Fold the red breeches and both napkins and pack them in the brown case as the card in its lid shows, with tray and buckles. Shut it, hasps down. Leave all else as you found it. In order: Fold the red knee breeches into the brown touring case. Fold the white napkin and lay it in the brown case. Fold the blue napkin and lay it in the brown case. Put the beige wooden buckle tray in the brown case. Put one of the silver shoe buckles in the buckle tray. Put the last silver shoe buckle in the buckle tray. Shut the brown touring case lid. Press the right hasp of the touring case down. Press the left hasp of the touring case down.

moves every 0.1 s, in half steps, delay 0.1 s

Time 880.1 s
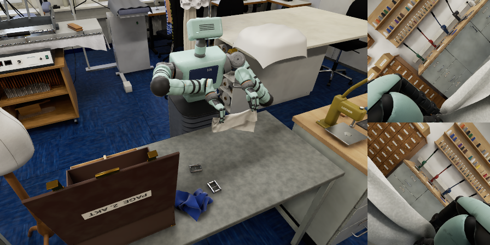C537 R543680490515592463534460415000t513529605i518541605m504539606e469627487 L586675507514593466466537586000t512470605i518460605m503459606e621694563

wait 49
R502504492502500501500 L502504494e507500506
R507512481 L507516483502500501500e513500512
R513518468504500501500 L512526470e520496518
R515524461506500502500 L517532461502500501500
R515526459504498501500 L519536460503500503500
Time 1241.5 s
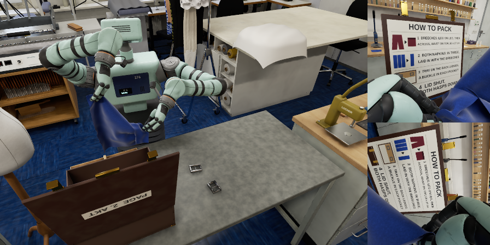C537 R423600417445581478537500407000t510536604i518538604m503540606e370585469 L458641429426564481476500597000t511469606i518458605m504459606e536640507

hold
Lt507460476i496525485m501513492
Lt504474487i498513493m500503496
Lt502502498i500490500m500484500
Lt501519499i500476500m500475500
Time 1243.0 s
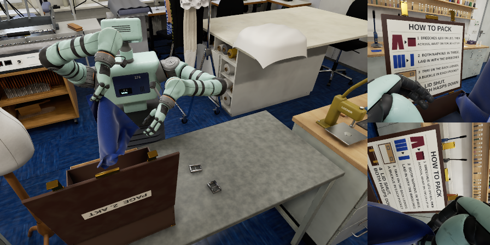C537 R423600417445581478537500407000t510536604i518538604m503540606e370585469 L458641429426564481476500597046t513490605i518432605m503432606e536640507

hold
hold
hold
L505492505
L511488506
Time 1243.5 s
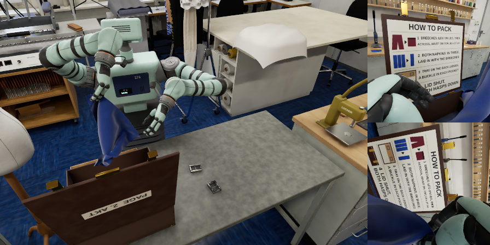C537 R423600417445581478537500407000t510536604i518538604m503540606e370585469 L458641429426564481476500597046t513490605i518432605m503432606e536640507

L511486506
L511486506
L511484506
L511484506
L512486504
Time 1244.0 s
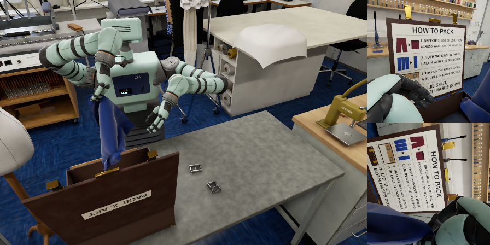C537 R423600417445581478538500407000t510536604i518538604m503540606e370585469 L462638430426564481476500597045t513490605i518432605m503432606e538638509

L512486504
L511486506
L511486506
hold
hold
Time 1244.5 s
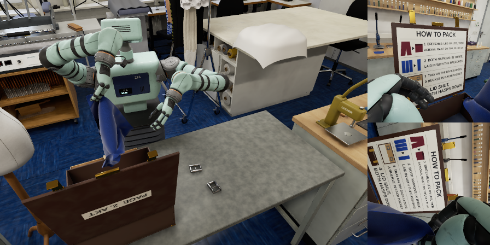C537 R423600417445581478537500407000t510536604i518538604m503540606e370585469 L465635431426564481476500597045t513490605i518432605m503432606e540636511

hold
hold
hold
hold
hold
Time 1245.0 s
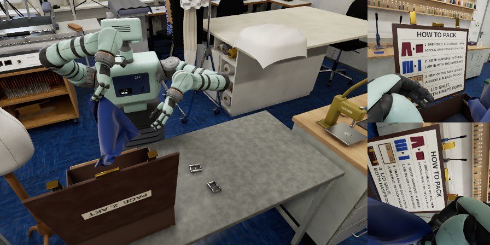C537 R423600417445581478537500407000t510536604i518538604m503540606e370585469 L466635431426564481476500597045t513490605i518432605m503432606e540636512

hold
hold
hold
hold
hold
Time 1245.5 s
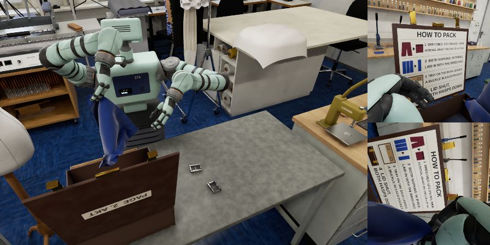C537 R423600417445581478538500407000t510536604i518538604m503540606e370585469 L466635431426564481476500597045t513490605i518432605m503432606e540636512

hold
hold
hold
hold
hold
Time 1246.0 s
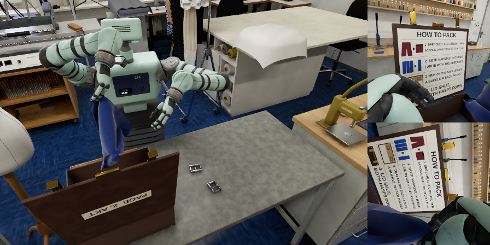C537 R423600417445581478537500407000t510536604i518538604m503540606e370585469 L466635431426564481476500597045t513490605i518432605m503432606e540636512

hold
hold
hold
hold
hold
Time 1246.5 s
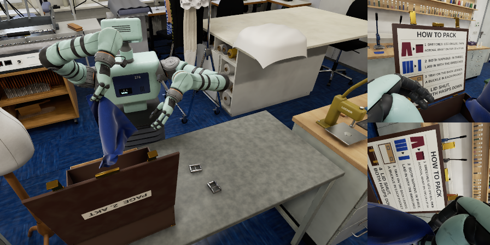C537 R423600417445581478537500407000t510536604i518538604m503540606e370585469 L466635431426564481476500597045t513490605i518432605m503432606e540636512

hold
hold
hold
hold
hold
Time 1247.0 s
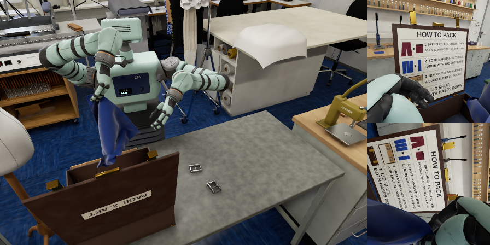C537 R423600417445581478537500407000t510536604i518538604m503540606e370585469 L466635431426564481476500597045t513490605i518432605m503432606e540636512

hold
hold
hold
hold
hold
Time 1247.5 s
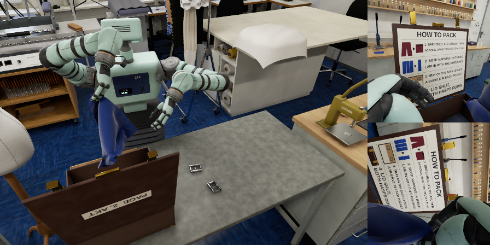C537 R423600417445581478537500407000t510536604i518538604m503540606e370585469 L466635431426564481476500597045t513490605i518432605m503432606e540636512

hold
hold
hold
hold
hold
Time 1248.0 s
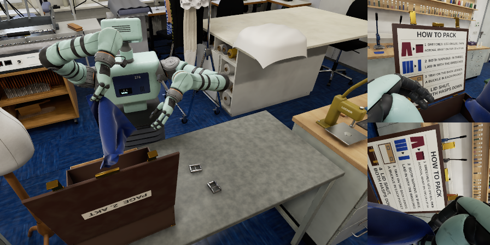C537 R423600417445581478537500407000t510536604i518538604m503540606e370585469 L466635431426564481476500597045t513490605i518432605m503432606e540636512

hold
R498496502500498500500 L499498504t500498500i500501500m500501500
R497496504500494500500 L499502504500500502500t501491499i500505500m500503499
R499496504500488500500 L500504502t500498500i500502500m500502500
R499494504500484500500 L500506502499502504500t500493499i500505499m500503499e500520500
R497494504500482500500 L500510502t500502500i500499500m500501500
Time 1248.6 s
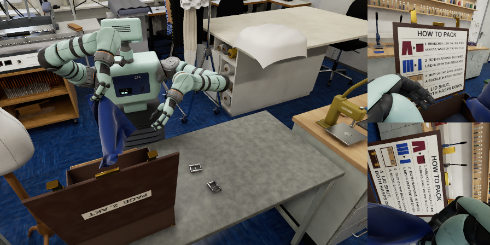C537 R423600417447581474544500410000t510536604i518538604m503540606e369586469 L466636431425563481476500597038t513485604i518435605m503434605e540637512

R495494503500480500500 L500512502497500504500t500502500i500499500
R497494506500478500500 L499514504497500506500
R497494504500478500500 L501512504499500506500m500499500
R499494504500478500500 L501512504499500504500
R497494504500476500500i496478485 L501512504499500504500
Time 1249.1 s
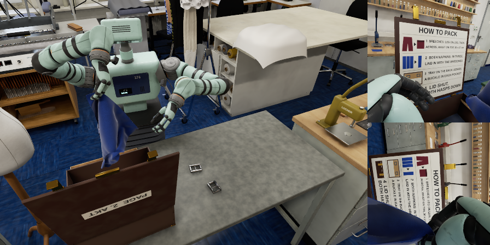C537 R423599417453581464561500421000t510536604i518537604m503540606e363588467 L466640431422559481476500597039t513486604i518434605m503434605e541642514

R497494504502476500500 L502512502499500504500
R497494504502478498500 L502512502499500506500
R497494504500478498500 L502512502499500506500
R497494504500478500500 L501512504497500504500
R497492506500478500500 L499512504497500504500
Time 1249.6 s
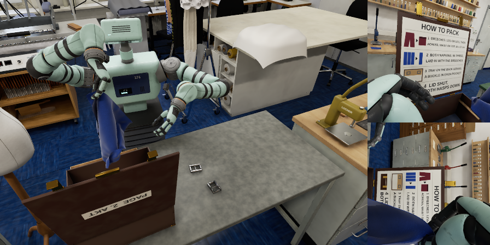C537 R424598417462581455577500436000t509536604i518537604m503540606e357592465 L467644431419555480476500597040t513487604i518434605m503434605e542647516

R497494506500478500500 L499512504499500506500
R497494504500478500500 L502514502
R498494502500478500500i496479486 L502512502499500504500
R497494504500478498500 L501512504499500506500
R499494504500478498500 L501512504499500506500
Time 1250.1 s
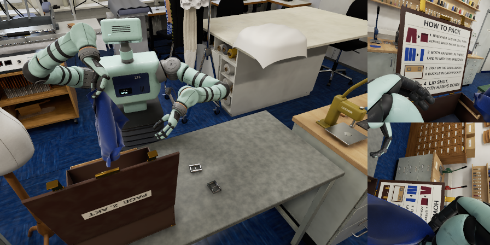C537 R424597417472581448589500454000t508536604i518536603m503541606e353596463 L468649432417551479476500597040t513487604i518434605m503434605e543651518

R499494504500478500500 L502512502499500504500
R497494504500478500500 L502512502497500504500
R497494504500478500500 L501512504497500506500
R497494504500478500500 L501512504499500506500
R497492504500478498500 L502512502499500504500
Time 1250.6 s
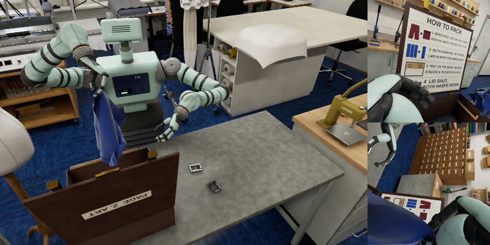C537 R424596417484581443596500474000t508536604i518536603m503541606e350600462 L469653432414547479476501597040t513487604i518434605m503434605e543656520

R498494502500478500500 L502512502499500504500
R498494502500478500500 L501512504499500504500
R497494504500478500500t510536477 L501512504499500504500
R497494504500478500500 L502512502499502506500
R499494504500478500500 L502512502499500506500
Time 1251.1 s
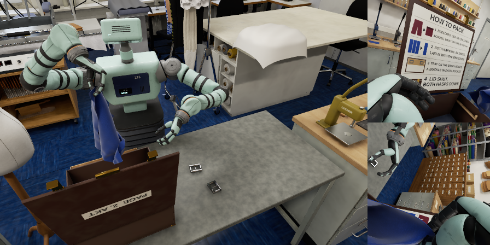C537 R424595417497581441600500495000t508536604i518536603m503541606e349603460 L469657432412543479476500597040t513487604i518434605m503434605e543659522

R499494504500478500500 L501512504499500506500
R498494502500478500500 L501512504
R498494502500480500500 L502510502497500504500
R498494502500484500500 L502510502
R497496504500488500500 L499506504500500502500
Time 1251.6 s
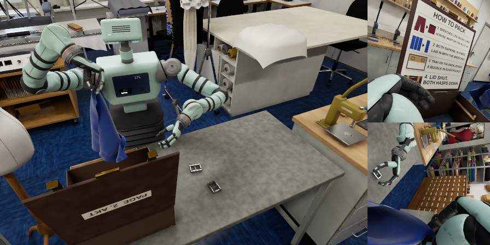C537 R424594417509581442599500515000t508536604i517535603m503541606e349606459 L470661433410539478476500597040t513487604i518434605m503434605e543663524

R499496504500490500500 L499502504500500502500
L498500502500500502500
L498498502
hold
hold
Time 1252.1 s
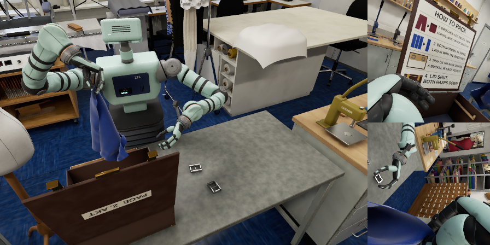C537 R425594417512581442598500520000t508536604i517535603m503541607e350606459 L470662433410537478477500597040t513487604i518434605m503434605e543665525

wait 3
L497496493496502501500t500495500i500505500m500505500
L495494481489506504500t500490500i500511500m500511500
L491490470485508508500t500495500i500503500m500501500
L486488463480510511500t501483496i499510498m500504499
L482490461474512512500t500498500i500503500m500503500
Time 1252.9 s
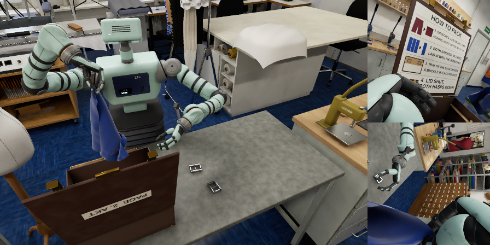C537 R425594418512581442598500520000t508536604i517535603m503541607e350606459 L469661428408533479480506598026t513480604i518442605m503441605e541667522

L476490460469512513500t500499501i500503501
L472490461469512515500m500504501
L467492464469514515500t501490497i500507498m500503499
L464494470469514513500t499500500i500501500m500502500
L462496473469512513500t499502500i500499500
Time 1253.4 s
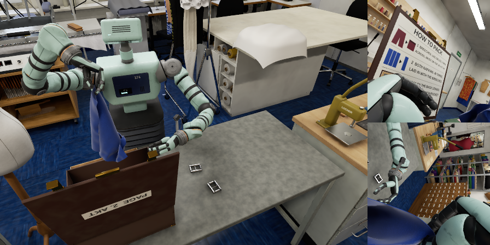C537 R425594417512581442598500520000t508536604i517535603m503541607e350606459 L462658417402515486491530595016t513474604i518446605m503445605e523682512

L459498477476510512500
L456498483482508509500
L457498493
L459498501
L469496505
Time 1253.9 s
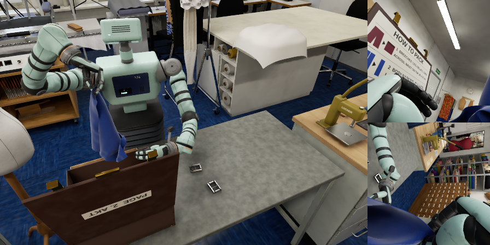C537 R424594417512581443598500520000t508536604i517535603m503541607e350606459 L451658411400504493496548588018t512476604i518446605m503446605e502687504

L479496505
L489498504
hold
hold
hold
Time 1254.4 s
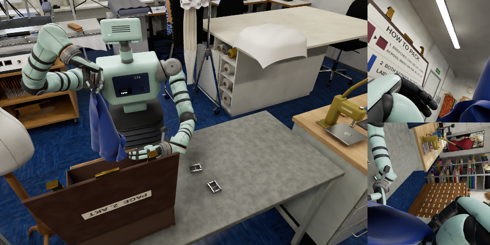C537 R424594417512581442598500520000t508536604i517535603m503541607e350606459 L446658411400504492495548588018t512476604i518446605m503446605e500688504

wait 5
L498496502
L494496501
L488498502
L484498501
L482498499
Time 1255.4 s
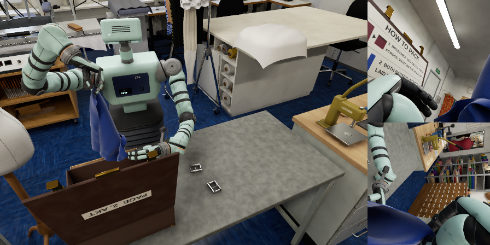C537 R424594417512581442598500520000t508536604i517535603m503541607e350606459 L444658411400504492495548588018t512476604i518446605m503446605e499688503

L482496499
L482496501
L484498501
L488498500
L490496500
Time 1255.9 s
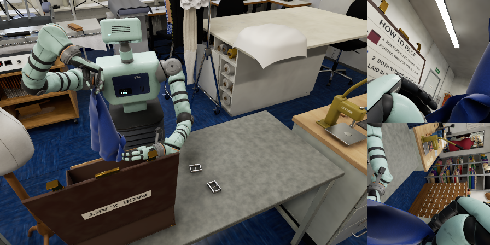C537 R424594417512581442598500520000t508536604i517535603m503541607e350606459 L439658410400504493495548588018t512476604i518446605m503446605e496687502

hold
hold
hold
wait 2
L496498501
L492496499
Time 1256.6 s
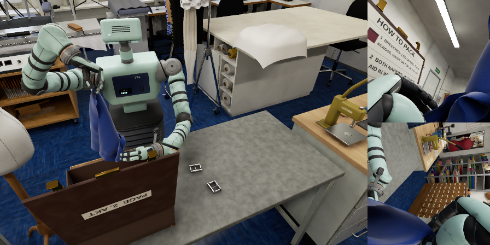C537 R424594417512581442598500520000t508536604i517535603m503541607e350606459 L438658410400504492495548588018t512476604i518446605m503446605e495687502

L492496499
L492496499
hold
hold
hold
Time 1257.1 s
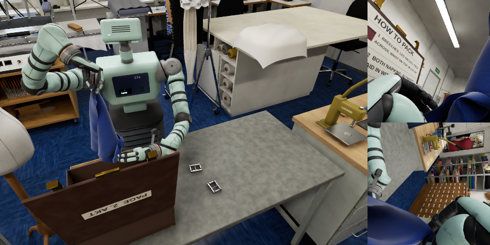C537 R424594417512581442598500520000t508536604i517535603m503541607e350606459 L436658409400504492495548588018t512476604i518446605m503446605e493687501

hold
hold
hold
hold
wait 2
Lt500496500i500505500m500505500
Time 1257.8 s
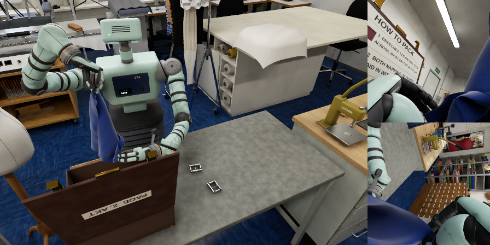C537 R424594417512581442598500520000t508536604i517535603m503541607e350606459 L436658409400504492495548588018t512476604i518446605m503446605e493687501

hold
Lt500496500i500505500m500505500
Lt500496500i500505500m500505500
Li500505500m500505500
Lt500496500i500506500m500505500
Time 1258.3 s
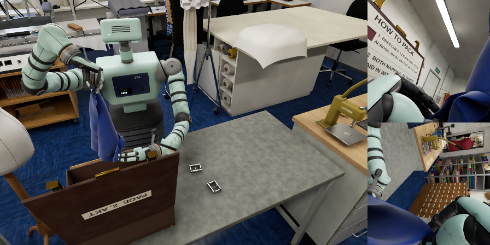C537 R424594417512581442598500520000t508536604i517535603m503541607e350606459 L436658409400504492495548588006t512471604i518452606m503452605e493687501

Lt500496501i500506500m500505500
Lt500496500i500506499m500505500
Lt500495500i500506498m500506500
Lt500493499
hold
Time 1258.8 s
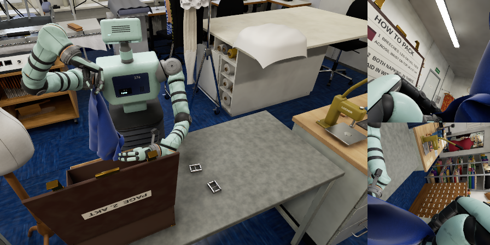C537 R424594417512581442598500520000t508536604i517535603m503541607e350606459 L436658409400504492495548588000t512468605i518458605m503459606e493687501

Lt502483493i498511495m501506496
Lt504470485i497520490m501511493
Lt506461475i496527484m502515490
hold
hold
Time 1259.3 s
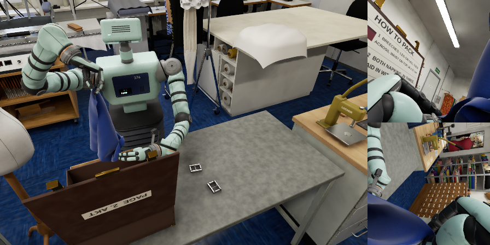C537 R424594417512581442598500520000t508536604i517535603m503541607e350606459 L436658409400504492495548588000t512467605i518460605m504462605e493687501

hold
hold
Lt507461476
hold
hold
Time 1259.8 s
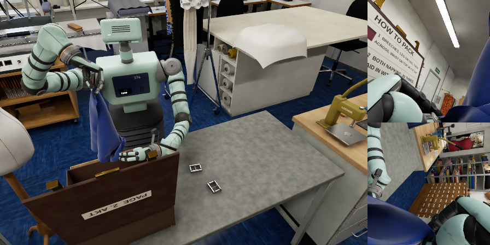C537 R424594417512581442598500520000t508536604i517535603m503541607e350606459 L436658409400504492495548588000t512467605i518461604m503462605e493687501

hold
hold
hold
hold
hold
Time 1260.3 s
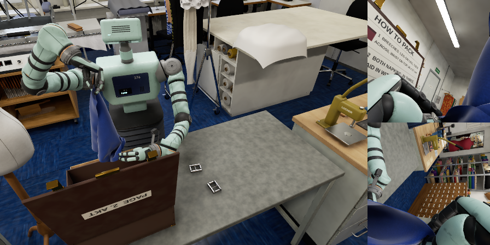C537 R424594417512581442598500520000t508536604i517535603m503541607e350606459 L436658409400504492495548588000t512467605i518461604m503462605e493687501

hold
hold
hold
hold
hold
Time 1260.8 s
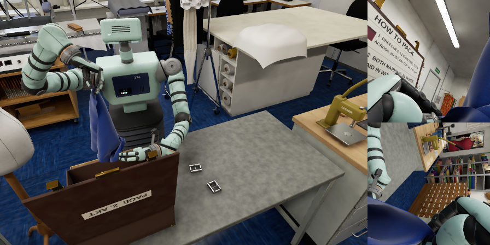C537 R424594417512581442598500520000t508536604i517535603m503541607e350606459 L436658409400504492495548588000t512467605i518461604m503462605e493687501

hold
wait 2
L505496505
L509498508
L511498510
L511496510
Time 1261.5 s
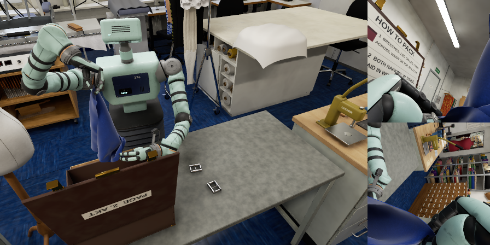C537 R424594417512581443598500520000t508536604i517535603m503541607e350606459 L437659409400504492495547588000t512467605i518461604m503462605e494687501

L511498510498500500500
L511498510
L509498510
L509498510
L511498508
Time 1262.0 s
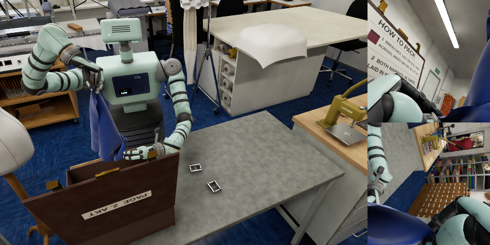C537 R424594417512581443598500520000t508536604i517535603m503541607e350606459 L439659411400504492495548588000t512467605i518461604m503462605e496688503

L511498508
L511498508
L511498510
L509498510
L509498508
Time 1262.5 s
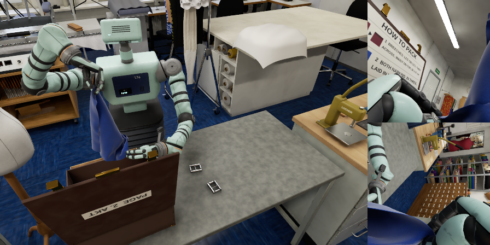C537 R424594417512581443598500520000t508536604i517535603m503541607e350606459 L442659413400504492495548587000t512467605i518461604m503462605e498689505

L511498508
L511498510
L511498510
L509498510
L509498508
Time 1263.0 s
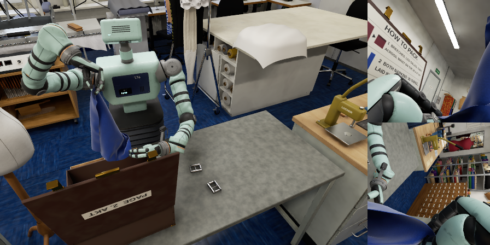C537 R424594417512581443598500520000t508536604i517535603m503541607e350606459 L445660414400504492495548587000t512467605i518461604m503462605e500690506

L509500508
L509498510
L511498510
L511498508
L511498508
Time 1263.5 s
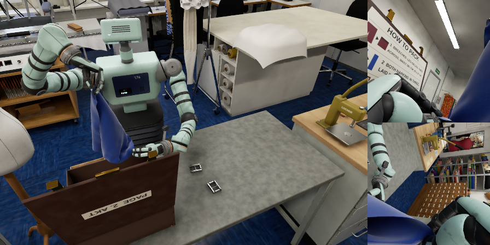C537 R424594417512581443598500520000t508536604i517535603m503541607e350606459 L447660416400504492495548587000t512467605i518461604m503462605e502691508

L509498510
L509498510
L509498508
L509498508
L511498510
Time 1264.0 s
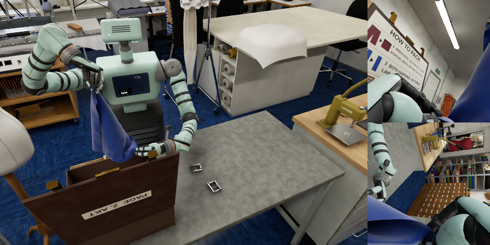C537 R424594417512581443598500520000t508536604i517535603m503541607e350606459 L450661417400504492495548588000t512467605i518461604m503462605e503692509

L511498510
L511498508
L509498508
L509498510
L509498510
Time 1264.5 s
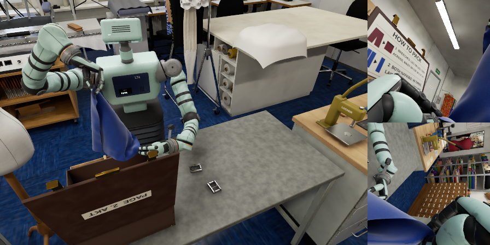C537 R424594417512581442598500520000t508536604i517535603m503541606e350606459 L453661419400504492495548587000t512467605i518461604m503462605e505693511

L509498508
L511498508
L511498508
L509498510
L509498510
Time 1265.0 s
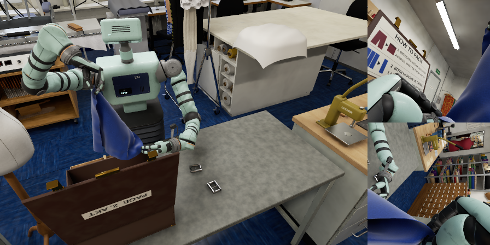C537 R424594417512581442598500520000t508536604i517535603m503541607e350606459 L455661421400504492495548587000t512467605i518461604m503462605e507694513

L509498508
L507498507
hold
hold
hold
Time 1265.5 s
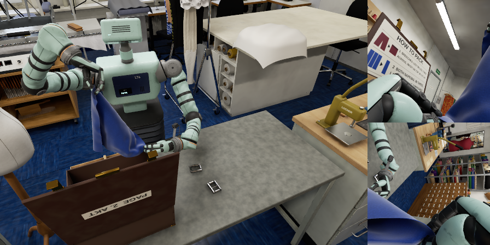C537 R424594417512581442598500520000t508536604i517535603m503541607e350606459 L457662422400504492495548588000t512467605i518461604m503462605e508694514

hold
hold
hold
hold
hold
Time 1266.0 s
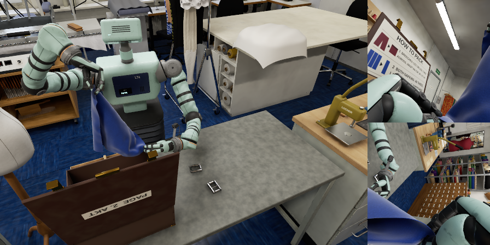C537 R424594417512581442598500520000t508536604i517535603m503541607e350606459 L457662422400504492495548587000t512467605i518462604m503462605e508694514

hold
hold
L505498505
L509500508500500502500
L509500508
